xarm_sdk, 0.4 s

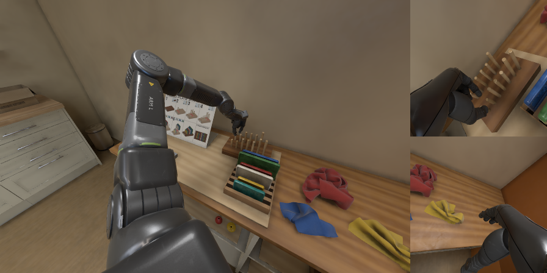R 503 -189 312, 0 0 -100, 100 0 0, 96, tips 15 -12 123, 21 106 124, 4 106 125, -13 107 122, -28 104 102. L 491 508 195, 2 0 -100, -99 -14 -2, 10, tips 15 -29 125, 15 -65 125, 7 -43 74, -10 -40 66, -22 -39 60. Base. Head 60 36. Camera 46 77 611, 40 70 -59, 86 -51 -2
right.set_servo_cartesian([503.2, -189.1, 312.1, -179.8, 0.0, 90.0])
right.set_gripper_position(850)
right.move_thumb(14.9, -12.0, 123.1)
right.move_index(21.1, 105.6, 124.2)
right.move_middle(3.9, 106.3, 125.3)
right.move_ring(-12.5, 106.7, 121.6)
right.move_little(-28.1, 104.4, 102.2)
left.set_servo_cartesian([491.2, 508.1, 195.5, -178.8, -0.1, -82.2])
left.set_gripper_position(91)
left.move_thumb(15.1, -28.7, 124.8)
left.move_index(15.1, -64.6, 125.4)
left.move_middle(6.6, -43.3, 74.0)
left.move_ring(-10.2, -40.3, 65.8)
left.move_little(-21.7, -39.1, 59.7)
base.move(0.0, 0.0, 0.0)
head.move(59.6, 35.8)

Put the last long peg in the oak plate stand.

right.set_servo_cartesian([502.4, -188.9, 312.5, -179.9, 0.0, 90.0])
left.set_servo_cartesian([408.2, 580.3, 195.7, -178.8, 0.7, -70.6])
left.move_thumb(14.9, -28.3, 124.5)
left.move_index(15.0, -64.3, 125.4)
left.move_middle(6.2, -44.1, 73.5)
left.move_ring(-10.3, -40.2, 65.4)
left.move_little(-21.0, -39.6, 59.1)
base.move(-0.1, 0.2, 0.0)
